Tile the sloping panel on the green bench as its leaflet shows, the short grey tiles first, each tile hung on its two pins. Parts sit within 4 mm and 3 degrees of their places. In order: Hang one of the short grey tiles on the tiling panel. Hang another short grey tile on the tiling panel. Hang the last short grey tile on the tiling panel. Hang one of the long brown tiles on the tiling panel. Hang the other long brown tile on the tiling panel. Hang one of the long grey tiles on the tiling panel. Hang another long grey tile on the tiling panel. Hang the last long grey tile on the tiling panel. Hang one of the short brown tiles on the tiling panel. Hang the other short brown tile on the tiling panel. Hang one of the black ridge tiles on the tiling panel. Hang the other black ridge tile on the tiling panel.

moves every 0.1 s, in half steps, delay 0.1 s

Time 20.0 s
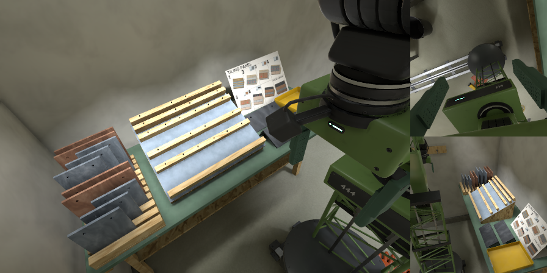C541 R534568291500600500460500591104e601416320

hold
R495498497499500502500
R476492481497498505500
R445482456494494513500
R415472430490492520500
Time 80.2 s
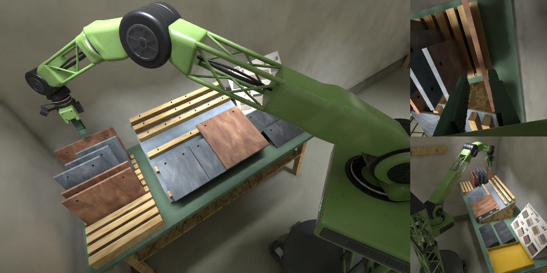C541 R350618409496600501448497586029e463532379

R490556499499500496500
R498546499
R498538499
R500516500
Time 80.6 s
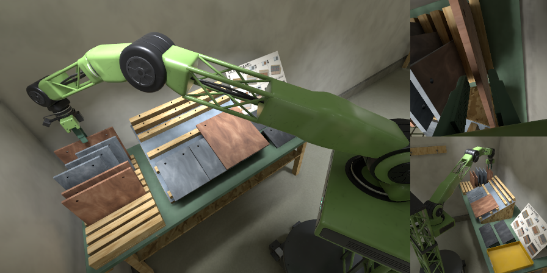C541 R347631409501600500448500586029e456545380

R502504501
R500502500500500500471
R500500500
hold
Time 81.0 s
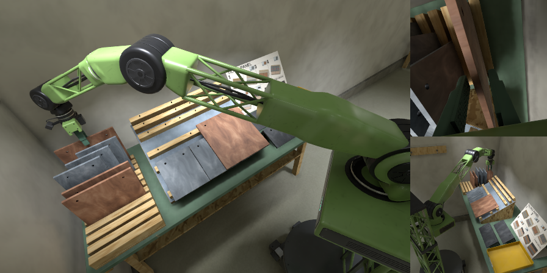C541 R347632409501600500448500586024e456545380

hold
hold
hold
hold
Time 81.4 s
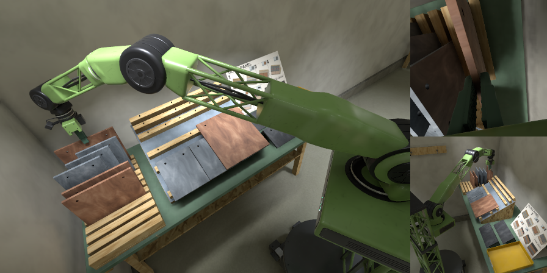C541 R347632409501600500448500586008e456545380

hold
R500480500
R500458500
R504420499499500502500
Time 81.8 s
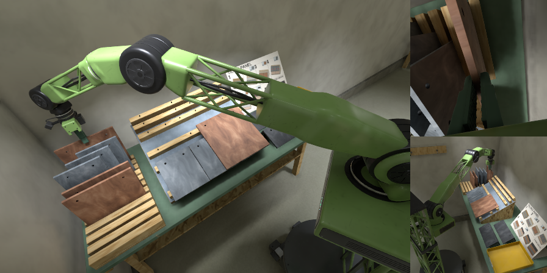C541 R347630409501600500448500586008e456545380

R509384498
R517372498
R522380496
R524386496
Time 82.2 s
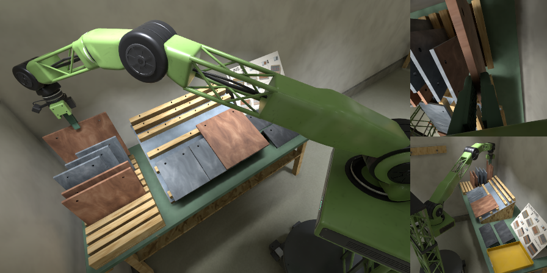C541 R350609409501600500448501586008e460538379

R530380496
R528380495
R526384495
R526384497
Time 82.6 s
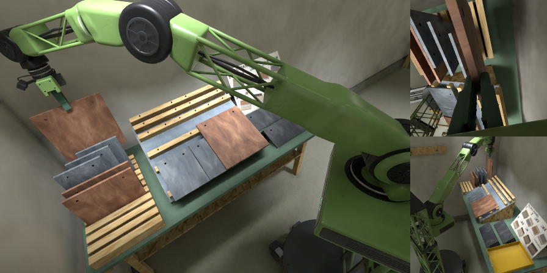C541 R356582407501600500448501586008e468523378

R528382497
R531388500
R542394507
R562420525
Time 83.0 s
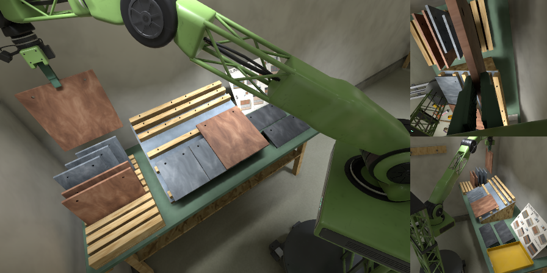C541 R364559408501600500448500586008e474513378

R580452540
R594474550
R599482554
R596492553
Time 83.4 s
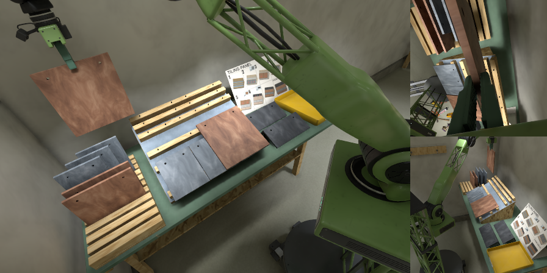C541 R383555418500600500448500585008e492493380

R599494549
R604500536
R606512520499500498500
R603524495497500497500
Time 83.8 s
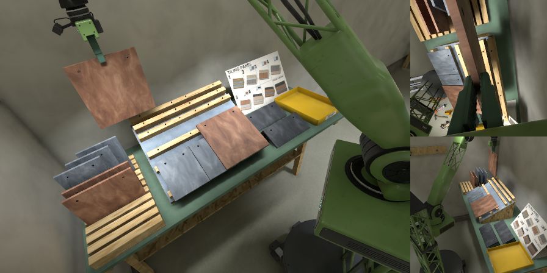C541 R404558426499600500448500585008e511478382

R597532477495500495500
R589540456495500495500
R577548444495500495500
R573548437495500495500
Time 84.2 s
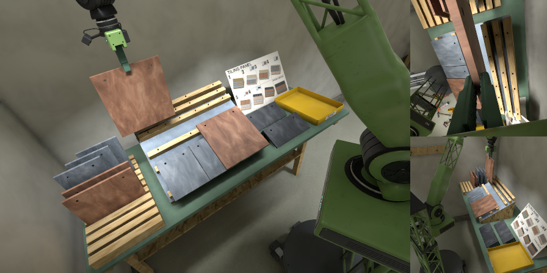C541 R424569418500600497448503585008e524467377

R570548434
R568548433495500495500
R572548434495500495500
R569550436495500495500
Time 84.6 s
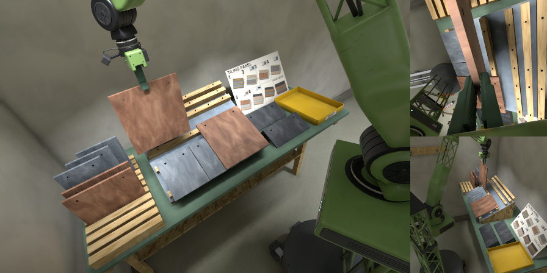C541 R437580405503600494448506585008e529463372

R568550433495500495500
R570546434
R569548436495500495500
R567548437493500494500
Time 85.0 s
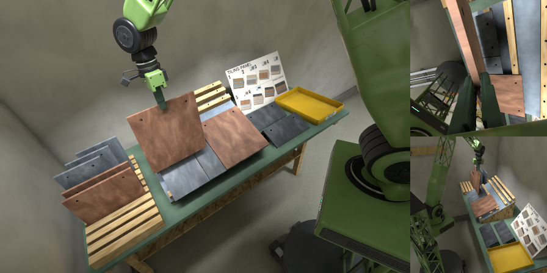C541 R453596389504600491449509585008e535459366

R563542442
R549532457498498493500
R533516470
R516504486497500497500
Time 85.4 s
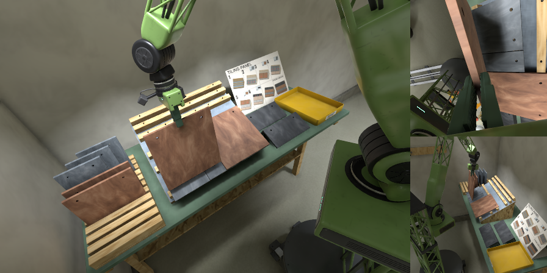C541 R464605379507599489448513585008e536458363

hold
R500490500
hold
R500494500
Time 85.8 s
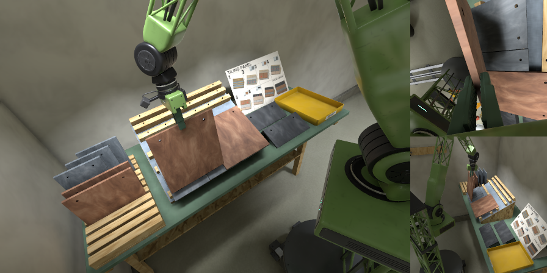C541 R465605378507599489449513585008e536458363

R499504504
R495516509
R490522514496500499500
R488520522
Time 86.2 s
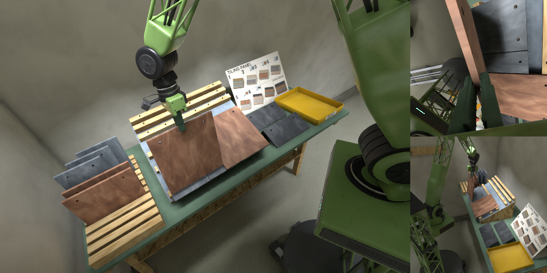C541 R463609380507599488449514585008e532460365

R480514534495500495500
R473508547493500494500
R463514560495500497500
R459520568496500499500
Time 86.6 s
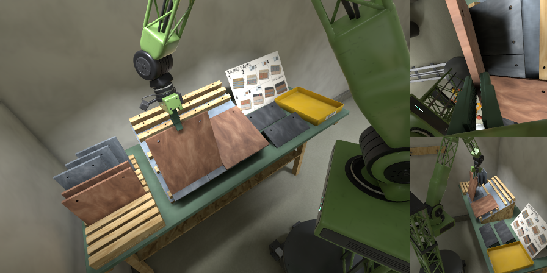C541 R458613389512597481449523583009e524466373

R458528570496500499500
R459536568496500499500
R462546562496500499500
R466554557497500497500
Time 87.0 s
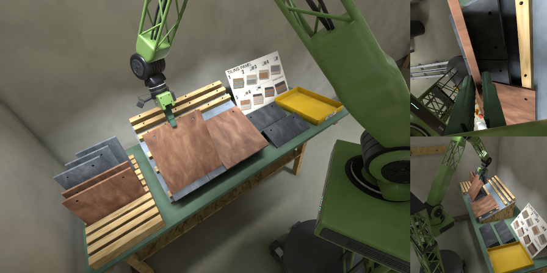C541 R451619402516595475450530582012e515474383

R469558552495500497500
R471562546494500498500
R477562539496502499500
R482562530498500499500
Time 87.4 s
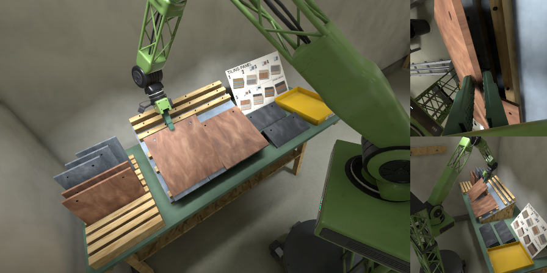C541 R444634413521592466453540579015e501492397

R486552523502500501500
R488542520502500501500
R492532514502500501500
R492528512502500501500
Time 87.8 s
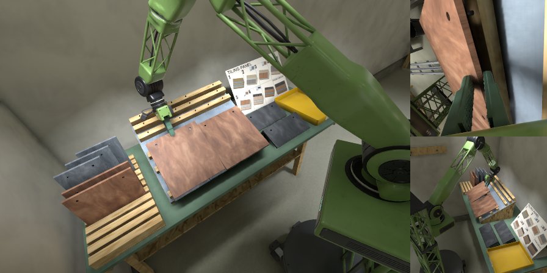C541 R442643416522591464453542577016e496499402

R496516507
R499504504
hold
R498496501503500503500
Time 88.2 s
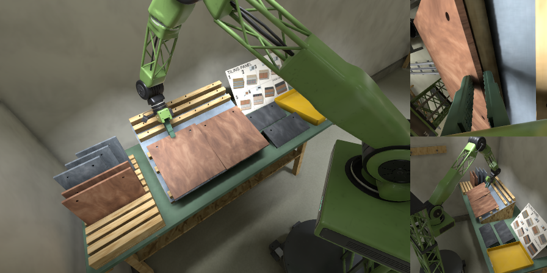C541 R441647417523590463453543577017e493503404

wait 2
R499502502
R499506504
R499510504
R497510503
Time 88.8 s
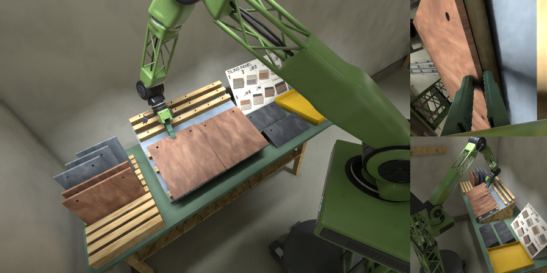C541 R441648418523590463453543577017e493504405

R498510501
R498508501
R499506502
R499502502504500501510
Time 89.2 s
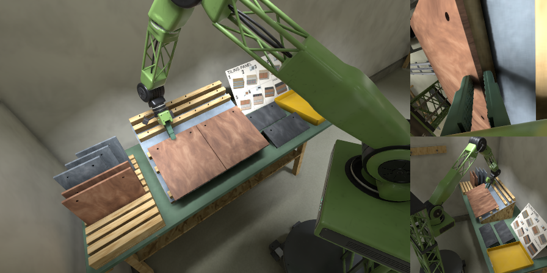C541 R441650418523590463453543577017e492505405

R499500502504500501508
hold
hold
hold
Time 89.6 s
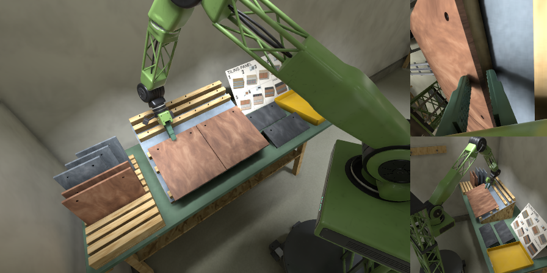C541 R441650418522591464453542578025e492505405

hold
R496484507
R489466511499500502503
R470450504504502507500
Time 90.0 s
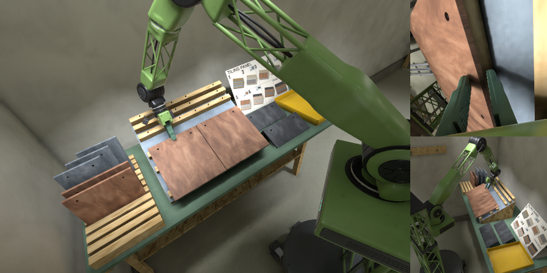C541 R440649418522591464453542578025e492504405

R450442493510502515500
R432440477517502523500
R422444467520504526500
R417448461521504529500
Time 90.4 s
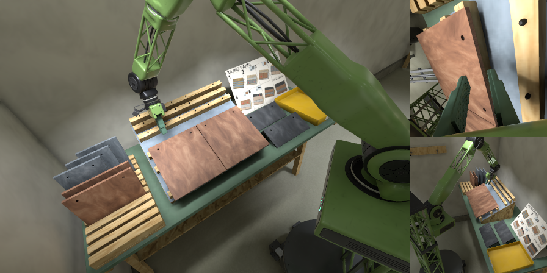C541 R430638417512595471450531581028e496496398

R417448461523502531500
R419446464523502531500
R417444463523504531500
R417446463521504530500
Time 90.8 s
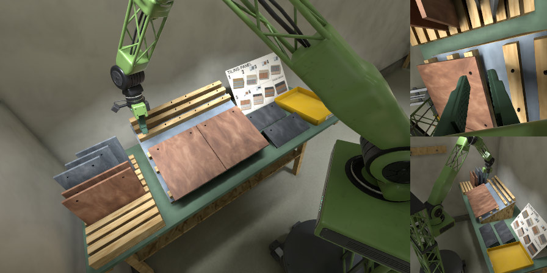C541 R412626409490599487448506585028e499488385

R417444461521504530500
R421448464521504529500
R428452468520502526500
R446462477515502521500
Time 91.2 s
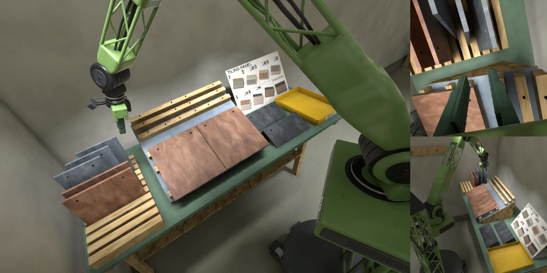C541 R393613400467594504452479585028e501482371

R465474484509502513500
R483488493504500507500
hold
R500500500
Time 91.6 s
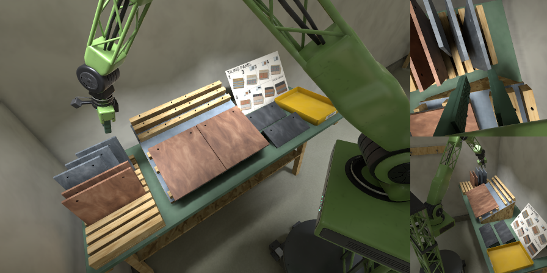C541 R386608397459591510455470584028e502481368

hold
hold
hold
R490506499500500494500
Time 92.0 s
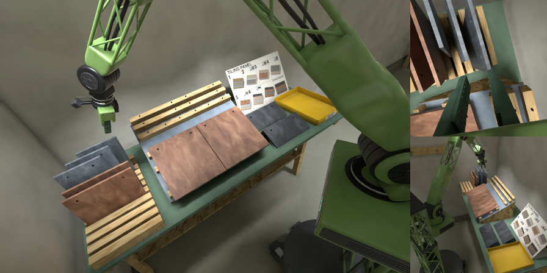C541 R386608397459591510455470584028e502481368

R478512498497500487500
R461520498494500478500
R452520500491500471500
R444526499493500465500
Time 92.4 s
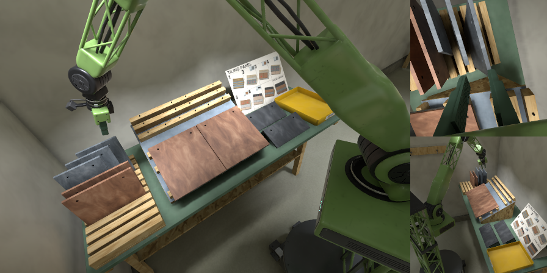C541 R382610397468594508452477585028e495487368

R443530497493500465500
R447540496492500469500
R459550499492500475500
R475560501496500484500
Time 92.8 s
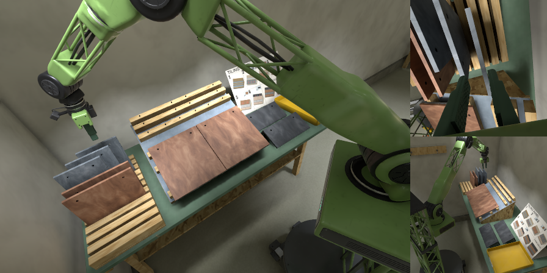C541 R369618396495600501448496586028e474512372

R489560501
R498550499501500498500
R500538500
R500522500
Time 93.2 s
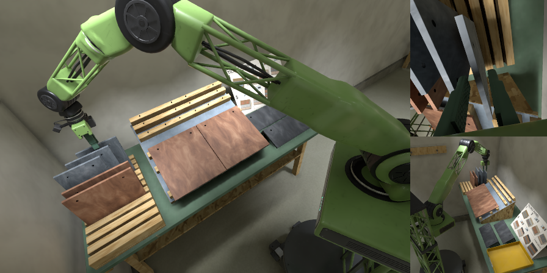C541 R366630396501600500448500586028e468519372

R500506500
hold
R500500500500500500471
hold
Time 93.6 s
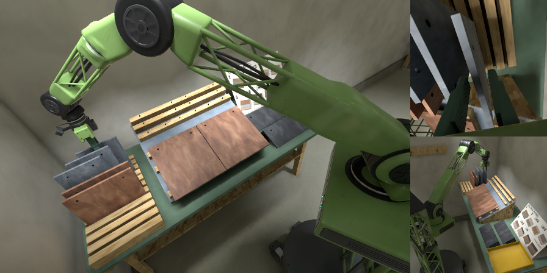C541 R366632396500600500448500586028e468520372

hold
hold
hold
hold
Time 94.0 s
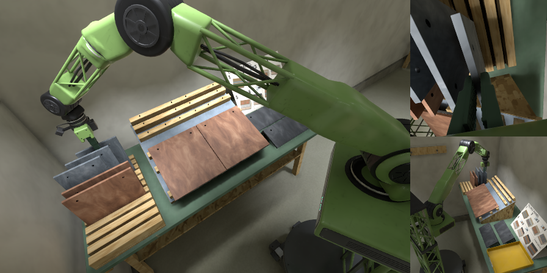C541 R366632396500600500448500586009e468520372

hold
hold
R500482500
R502462501
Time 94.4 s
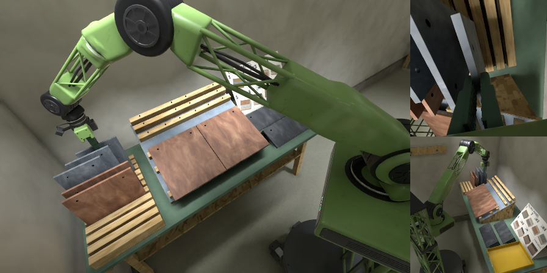C541 R366631396501600500448500586008e468520372

R507428504
R512400508
R518390511
R519390513
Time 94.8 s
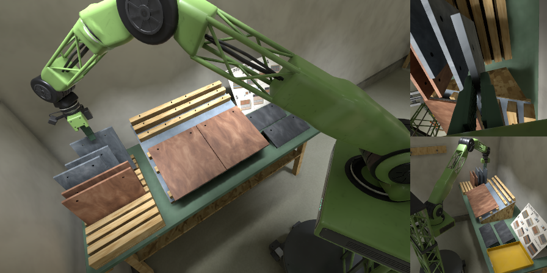C541 R369613397501600500448500586008e474511372

R523392514
R523392514
R523390514
R523392514
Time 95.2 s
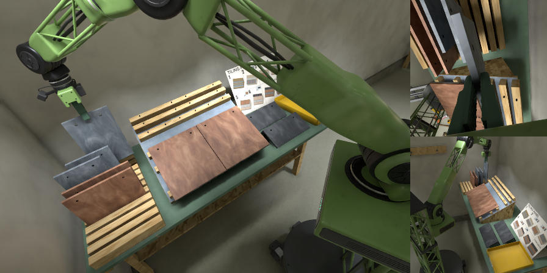C541 R374591401501600500448500586008e482501373

R534400520
R549412528
R570440542
R582472549
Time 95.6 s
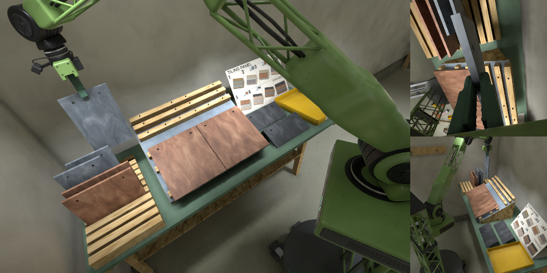C541 R382574406500600500448500585008e490493374

R593492548
R598496543
R600500537499500498500
R601504533497500497500
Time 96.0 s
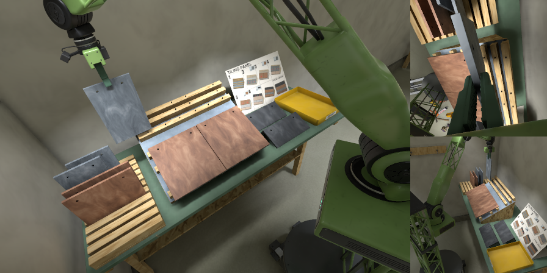C541 R405574417500600500448500585008e509478378

R602508528
R604506522497502497500
R605508516
R604512515497500497500
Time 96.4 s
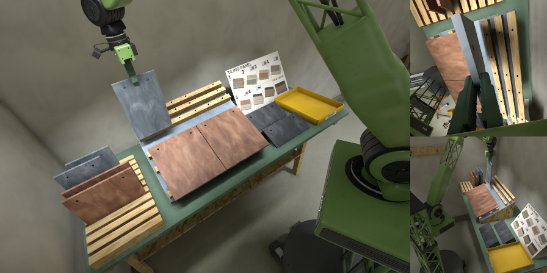C541 R428578422501600498449503586008e524468379

R604512514497498497500
R605512512497500497500
R605514512497500497500
R605512512497500497500
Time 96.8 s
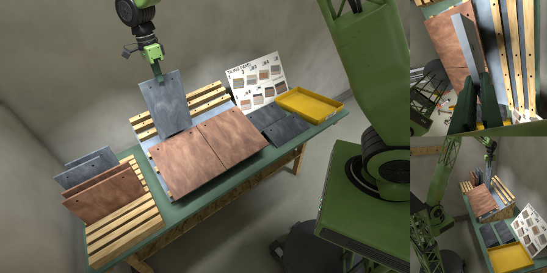C541 R451582425502600496448505585008e537461380

R602512513495500497500
R605514512
R605512512497500497500
R605512512497500495500
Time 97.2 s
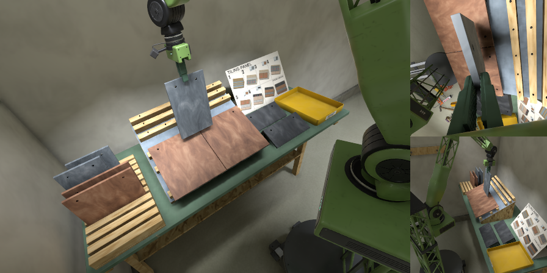C541 R474587427503600493448507585008e550456380

R602514513495500497500
R604514514495500497500
R605512512
R603512511497500497500
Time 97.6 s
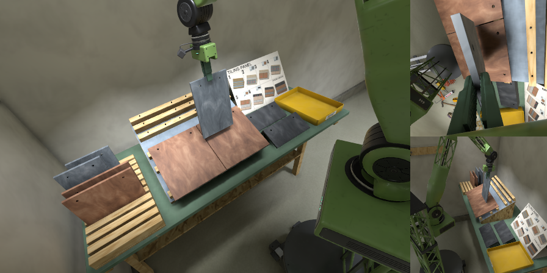C541 R494590430505599491448510585008e558453381

R598512512
R590510512497500497500
R566508508497500497500
R543502503
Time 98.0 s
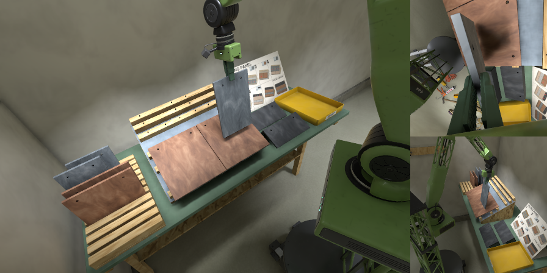C541 R514594432506599490449512585008e568450381

R520498501
hold
hold
R499496502
